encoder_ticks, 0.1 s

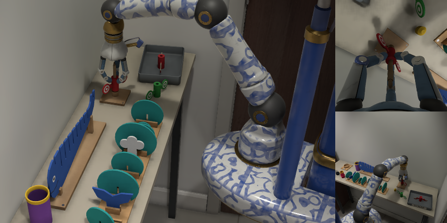R joints 3 32 6 77 -3 72 -107, 587 5 83, 0 0 -100, -34 94 0, 19, tips 0 -17 146, 14 9 146, -16 8 146. Torso joints 467. Base. Camera -232 1362 1135, 33 -73 -60, -90 -44 3
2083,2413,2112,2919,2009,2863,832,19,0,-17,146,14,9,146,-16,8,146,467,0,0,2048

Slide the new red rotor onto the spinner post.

2083,2411,2112,2930,2009,2852,832,4,0,-5,140,-1,-1,137,0,0,138,467,0,0,2048
